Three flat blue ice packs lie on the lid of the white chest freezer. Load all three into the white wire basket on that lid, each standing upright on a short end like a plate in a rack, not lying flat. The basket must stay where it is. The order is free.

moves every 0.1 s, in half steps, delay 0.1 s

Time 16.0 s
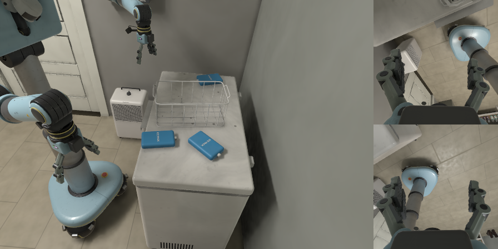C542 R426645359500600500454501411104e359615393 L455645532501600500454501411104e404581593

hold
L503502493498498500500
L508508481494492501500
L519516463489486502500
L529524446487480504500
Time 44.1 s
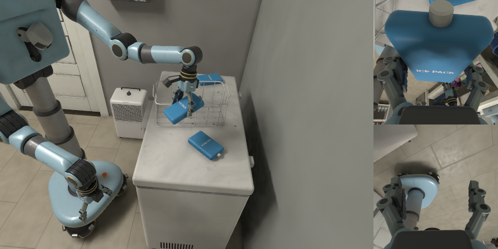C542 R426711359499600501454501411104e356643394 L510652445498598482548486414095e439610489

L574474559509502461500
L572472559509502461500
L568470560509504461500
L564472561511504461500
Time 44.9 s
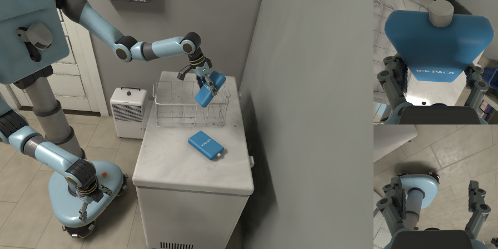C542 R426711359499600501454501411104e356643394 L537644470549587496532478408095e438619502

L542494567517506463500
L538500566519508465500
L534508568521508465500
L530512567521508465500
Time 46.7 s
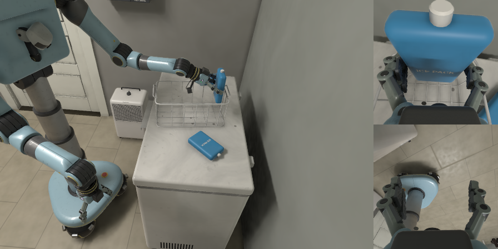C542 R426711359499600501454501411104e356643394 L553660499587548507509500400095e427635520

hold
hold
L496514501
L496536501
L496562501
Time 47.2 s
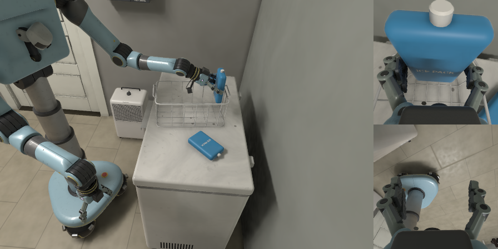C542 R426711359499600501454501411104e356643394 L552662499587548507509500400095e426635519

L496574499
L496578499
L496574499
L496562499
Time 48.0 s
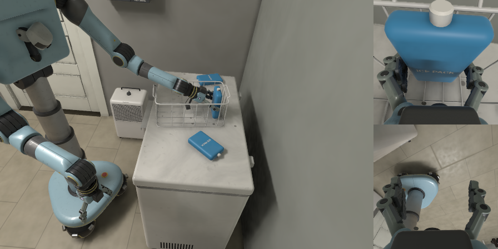C542 R426711359499600501454501411104e356643394 L552687499588547508509500400095e430632513

L496504501
hold
hold
L500498500500500500500
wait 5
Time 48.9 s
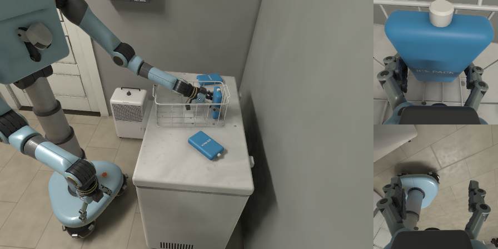C542 R426711359499600501454501411104e356643394 L552687499588547508509500400095e430632513

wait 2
L500498500500500500510
hold
L496498501
L487498502
L477492502
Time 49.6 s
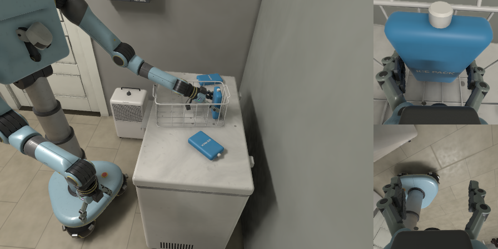C542 R426711359499600501454501411104e356643394 L552687499588547508509500400102e429633514

L471472501
L469444500
L476416499499498496500
L484400497496496491500
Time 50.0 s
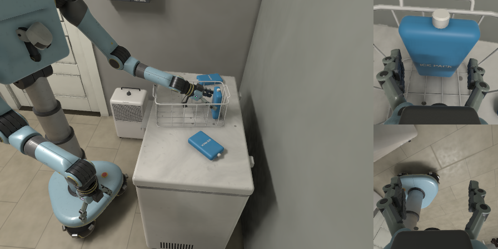C542 R426711359499600501454501411104e356643394 L546679499588547508509500400104e420640519

L496392487494498487500
L505396472497500485500
L512408449499504485500
L512424427498510489500
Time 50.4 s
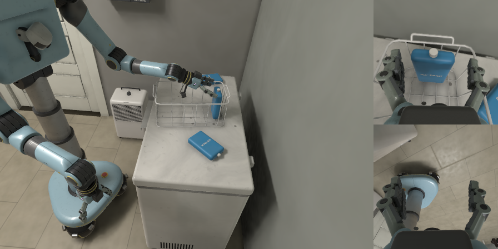C542 R426710359499600501454501411104e356643394 L546658494592540507509497400104e419640518

L509442408500516492500
L505460399501520496500
L496480393502522500500
L488496392504522503460
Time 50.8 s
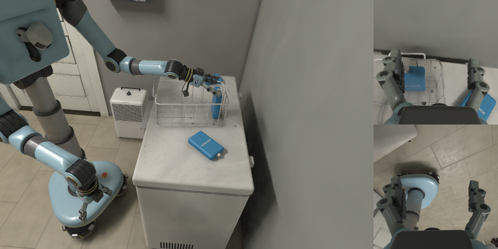C542 R426711359499600501454501411104e356643394 L547647475593536496497497400104e421637507

L477520396507522507460
L469540405510522512460
L462560420513522517460
L460574431516520521461
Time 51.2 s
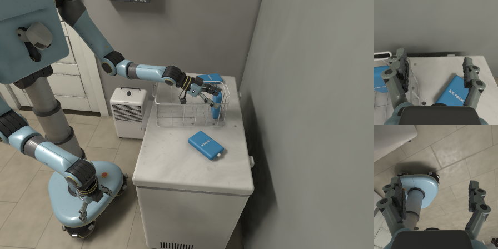C542 R426711359499600501454501411104e356643394 L543653454589542485482502402079e420636497

L460584443518520524500
L460586452520518524500
L461582460519518526500
L466574465519518526500
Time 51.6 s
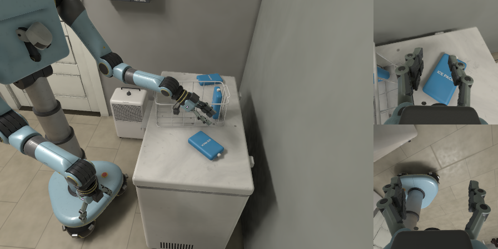C542 R426711359499600501454501411104e356643394 L534673441577561480467512406047e420633491

L481570474514514521500
L496564481510508512500
L504550491505504507500
L507532495
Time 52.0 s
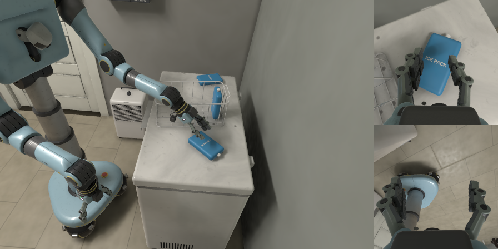C542 R426711359499600501454501411104e356643394 L532686437568571481459515410047e426625487

L504516499
L502504500
hold
hold
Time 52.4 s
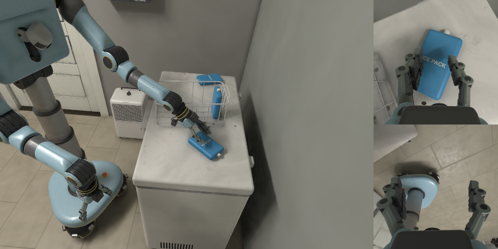C542 R426711359499600501454501411104e356643394 L533688437568571480459515410047e428622486

hold
hold
hold
L500500502
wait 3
R498500502
R498506502e500508500 Le493516503
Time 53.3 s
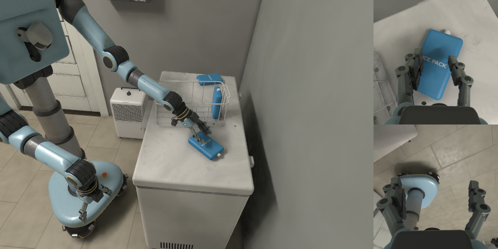C542 R426711359499600501454501411104e356643394 L533688437568571480459515410047e428622486

R500514500e500516500 Le491528504
R500522500e502522500 L498498500e489538504
R500526500e500528500 Le489542504
R498532500e500534500 Le489548504
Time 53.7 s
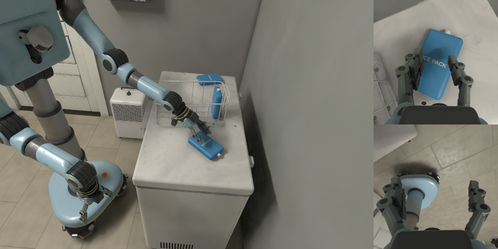C542 R426714359499600501454501411104e356647394 L533688437568571480459515410047e426629487

R498536502e500540500 Le491552504
R500538500e500542500 L502498500e491552502
R500540500e500544500 Le493552503
R500540500e500544500 Le496550501
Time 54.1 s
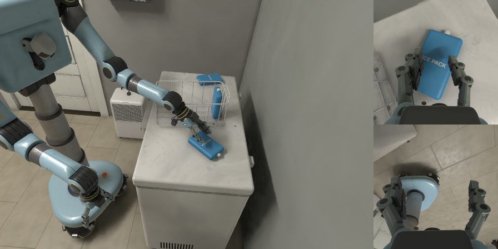C542 R426722359499600501454501411104e356656394 L533688437568571480459515410047e425640487

R500540502e500542500 Le496546501
R500538502e500540500 L500498502e498542500
R500534500e500536500 Le498538500
R500530500e500532500 Le500532500
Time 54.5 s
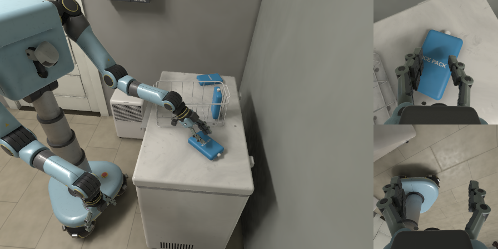C542 R426732359499600501454501411104e356664395 L533688437568571480458515410047e424649487

R498522500e500526500 L500500500e500524498
R498516500e500518500 Le500516498
R500508500e500510500 L500500500
hold
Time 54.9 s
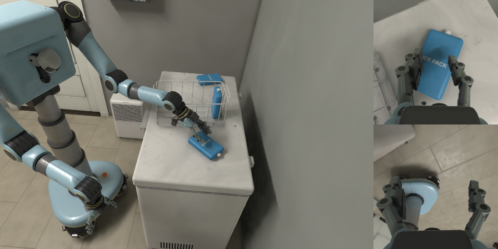C542 R426735359499600501454501411104e356668394 L533688437568571480459515410047e424653487

hold
hold
L506510503
L511520504498498500500
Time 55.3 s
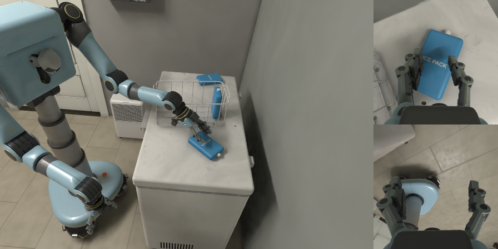C542 R426735359499600501454501411104e356668395 L533689437568571480459515410047e425653487

L514526503
L510524500
L506520499
L504514499
